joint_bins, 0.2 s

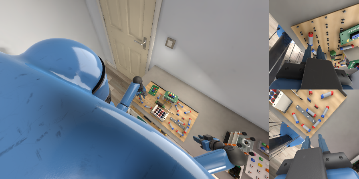R joints 27 -9 124 20 -110 -71, 375 -289 155, 20 26 -95, 78 -62 0, 30. L joints 13 -5 106 19 -106 54, 389 217 77, -3 -32 -95, 89 -44 13, 22. Torso joints 766. Base. Camera 79 43 874, 36 32 -88, 66 -75 0

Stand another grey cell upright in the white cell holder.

128 128 128 128 128 128 82 146 143 99 142 111 133 58 128 128 128 128
